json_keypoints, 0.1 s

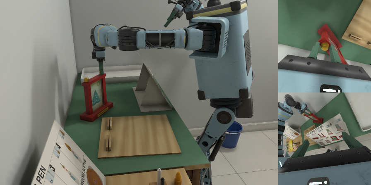R 375 -210 466, 39 63 -68, 48 -76 -43, 110. L 585 272 236, 0 0 -100, -63 77 0, 34. Base. Camera -233 1371 652, 43 -82 -38, -89 -46 -1
{"right": {"points": [328.9, -285.3, 546.8, 344.1, -160.5, 493.8, 406.4, -259.7, 437.4]}, "left": {"points": [585.2, 272.1, 355.8, 568.0, 292.4, 235.7, 602.3, 250.7, 235.8]}, "base": [0.0, 0.0, 0.000]}

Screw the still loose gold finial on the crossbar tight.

{"right": {"points": [328.9, -285.3, 547.0, 344.1, -160.4, 494.0, 406.3, -259.7, 437.6]}, "left": {"points": [584.8, 272.5, 355.4, 560.1, 282.5, 235.4, 609.8, 261.4, 235.5]}, "base": [0.1, -0.1, 0.000]}
